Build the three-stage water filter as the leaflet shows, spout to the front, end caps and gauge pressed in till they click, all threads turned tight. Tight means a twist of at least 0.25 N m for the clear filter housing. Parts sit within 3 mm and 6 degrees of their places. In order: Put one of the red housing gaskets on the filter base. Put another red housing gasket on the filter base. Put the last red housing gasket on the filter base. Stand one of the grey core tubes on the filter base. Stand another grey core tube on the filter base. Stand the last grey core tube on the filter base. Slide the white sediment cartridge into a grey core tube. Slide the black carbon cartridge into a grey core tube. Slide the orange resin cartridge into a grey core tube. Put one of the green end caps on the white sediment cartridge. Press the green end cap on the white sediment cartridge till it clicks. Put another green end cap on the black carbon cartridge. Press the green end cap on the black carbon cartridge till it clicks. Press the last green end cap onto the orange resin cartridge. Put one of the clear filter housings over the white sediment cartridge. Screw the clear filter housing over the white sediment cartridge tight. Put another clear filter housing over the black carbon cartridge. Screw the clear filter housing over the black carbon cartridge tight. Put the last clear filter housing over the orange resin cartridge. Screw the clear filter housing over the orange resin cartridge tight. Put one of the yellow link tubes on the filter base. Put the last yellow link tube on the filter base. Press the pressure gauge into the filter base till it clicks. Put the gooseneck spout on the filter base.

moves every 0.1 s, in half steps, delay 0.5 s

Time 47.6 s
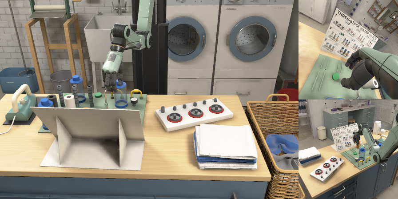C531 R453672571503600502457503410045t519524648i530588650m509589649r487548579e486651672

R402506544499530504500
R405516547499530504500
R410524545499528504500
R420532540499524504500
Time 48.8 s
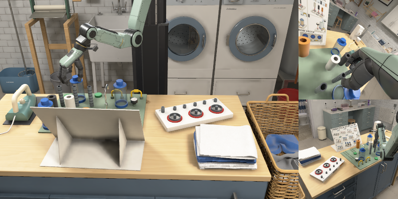C531 R396678595501600500416501446046t519524649i530588650m508589649r487548580e471650677

R502532501t500505500i500496500m500496500
R502538501t500505500i500496500m500496500
R500534500t500504500i500496500m500496500
R500522500t500504500i500496500m500496500
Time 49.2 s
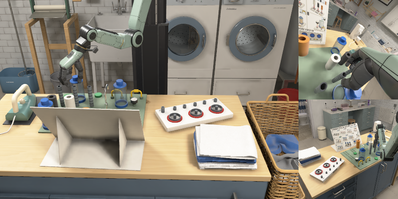C531 R396679595500600500416500446046t519524649i530588650m508589649r487548580e472650677

Rt500504500i500496500m500496500
Rt500504500i500496500m500496500
Rt500505500i500496500m500496500
Rt500505500i500496500m500496500
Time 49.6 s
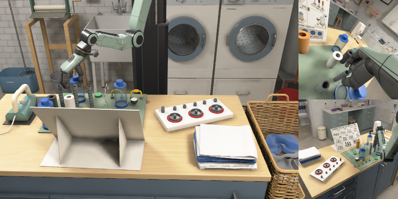C531 R397685595500600500416500446037t519529649i530584650m508585649r487548580e473651679

Rt500504500i500496500m500496500
Rt500505500i500496500m500496500
Rt500505500i500496500m500496500
Rt500502500i500495500m500496500
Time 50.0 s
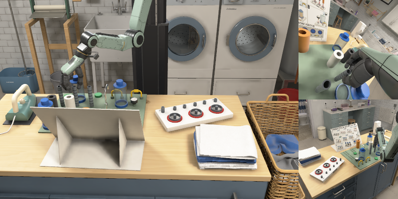C531 R397687595500600500416500446027t520534649i530579650m508579649r487548580e473651679

Rt500503499i500499500m500499500
Rt501509497i500497499m500498499r500501498
Rt501516495i499495498m500496498r500500496
Rt501515495i499493497m500494497
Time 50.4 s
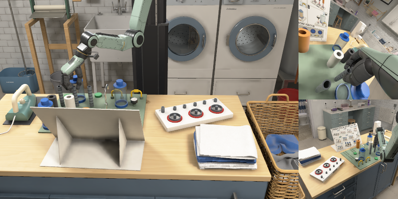C531 R397687595500600500416500446016t520539649i530574650m508575650r487548580e473651679

Rt501515496i499492498m499492497r500500496
R500496500i499492498r500500497
R500478500r500500497
R500458500i498492497m500494497r500501497
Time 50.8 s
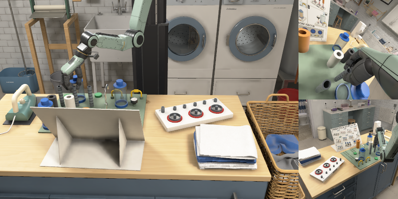C531 R397687595500600500416500446014t520541649i531573650m508574650r487548578e473651679

R502448501
R504442501r500501497
R515428501500496500500
R532418501500492500500m500495498r500501498
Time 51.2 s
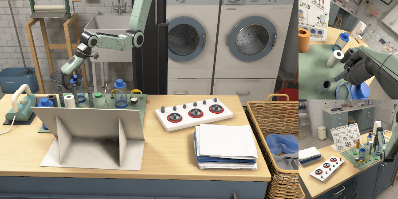C531 R397686595500600500416500446012t520542649i531573650m507572649r487548573e473651679

R556420505500486500500
R576426506500482500500r500502499
R589438506500478500500
R595448506500476500500
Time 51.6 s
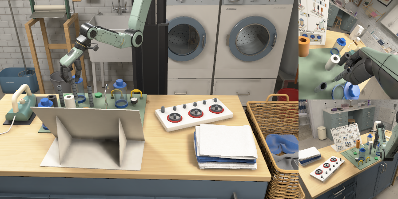C531 R398672595500600499416500445012t520542649i531573650m507572649r487549569e471649677

R602458504498476499500
R606466501498474499500
R607474497501472498500
R609480496501472498500
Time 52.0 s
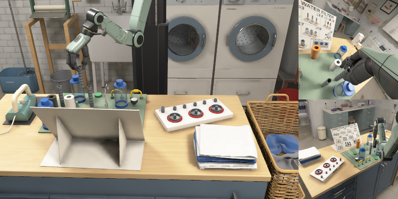C531 R410657596499600498422498437012t520542649i531573650m507572649r487551568e473650676

R611486492499472497500
R610492488499472497500
R611496486501474498500
R611500486501474498500
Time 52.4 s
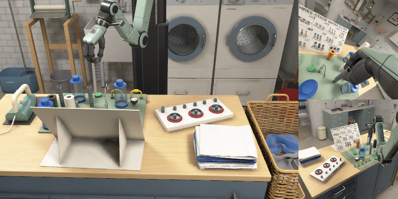C531 R433648597498600496436496423012t520542649i531573650m507572649r487552568e480652678

R609504485499472497500
R610506483499472497500
R610510483499472497500
R610512483499472497500
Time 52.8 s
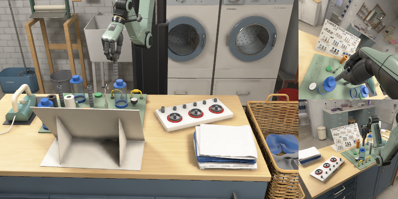C531 R456645595499600496453495412012t520542649i531573650m507572649r487552568e487654679

R610514482498474499500
R608518481500474500500
R608522481501472498500
R607522480499472497500
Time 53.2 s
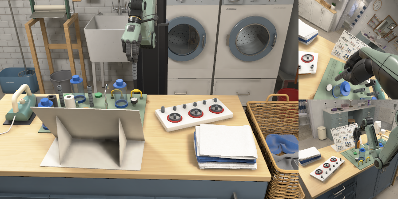C531 R480646591500600495471495404012t520542649i531573650m507572649r487552568e493655680

R605524480499474497500
R607526480499474497500
R607526478501474498500
R607528478501474498500
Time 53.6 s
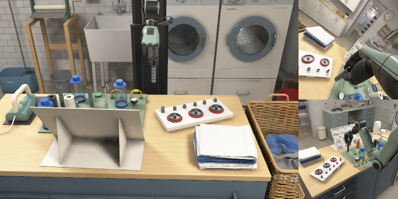C531 R507650587500600495494495400012t520542649i531573650m507572649r487552568e501655681

R607528478498472499500i498491497r500500499
R605528478498472499500
R605530478501474498500
R605532478501474498500
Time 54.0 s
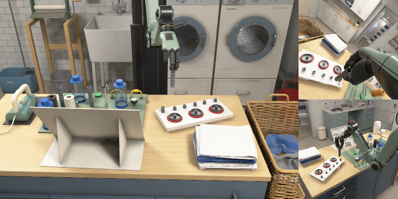C531 R527655583501600495511495401012t520542649i531573650m507572649r487552568e504655680

R605534478500474500500
R601536478500474500500
R587540482501478498500
R569542484499484497500
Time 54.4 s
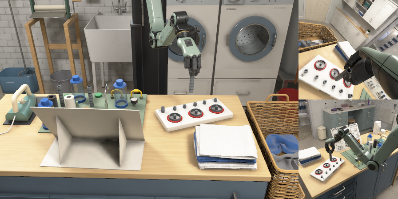C531 R550661578501600496531496405012t520542649i531573650m507572649r487552567e511653676

R541540491499490497500
R513534498
R502520501
hold
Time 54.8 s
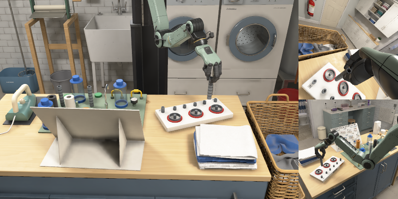C531 R572668574501600498548498412012t520542649i531573650m507572649r487552567e518649669

hold
hold
hold
hold
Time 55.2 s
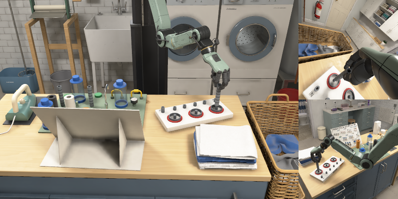C531 R580676572502600499554498416012t520542649i531573650m507572649r487552567e521647668

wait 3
R499502502
R499502504
R499502504
R501504503
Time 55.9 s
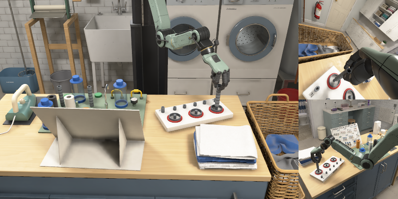C531 R580676572502600498553497416012t520542649i531573650m507572649r487552567e521648668

R502506501
R500506500
R498508499
R498514499
R499516497501500498500
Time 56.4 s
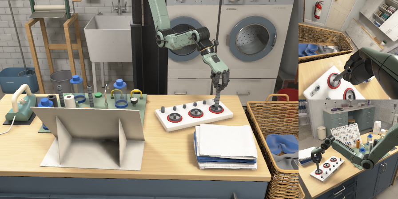C531 R579677573502600498553497416012t520542649i531573650m507572649r487552567e520648669

R499516497503500499500i498490497m501496499
R499516497
R499514497501500498500
R498510499
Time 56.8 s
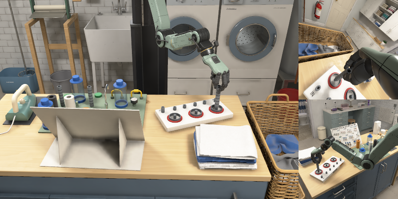C531 R580678573502600498553497416012t520542649i531573650m507572649r487552567e520648669

hold
R499502502
hold
hold
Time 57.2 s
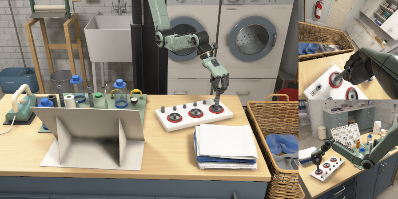C531 R579682572503600499553498416012t519542649i531573650m508573650r487552567e520648669

hold
R500500500500502500500t501507498i499495498m500497499
Rt500501500i500499500m500499500
R500500500500504500500t500499500i500501500m500501500
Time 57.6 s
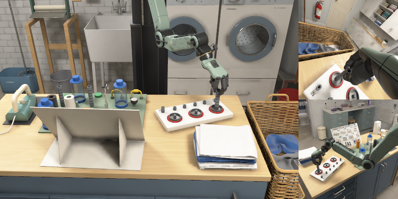C531 R579683572504600499553497416012t519542649i531573650m508573650r487552567e519649670

hold
R500500500502504501500t500500499i500501500m500501500
Rt500499500i500501500m500502500
R500500500500502500500t500495500i500505500m500506500r500500501
